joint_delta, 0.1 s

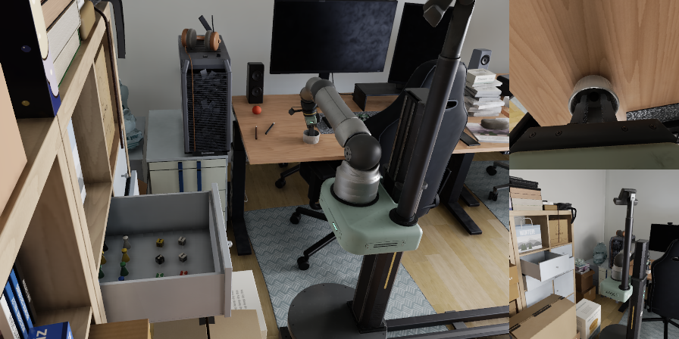R joints 85 78 -20 45 10 60 -86, -30 -699 746, -19 3 -98, -14 -99 0, 23. Torso joints 516. Base. Camera 624 1148 1770, -17 -83 -54, -98 17 4

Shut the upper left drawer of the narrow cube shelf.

R497475499518497507497500 B500500500
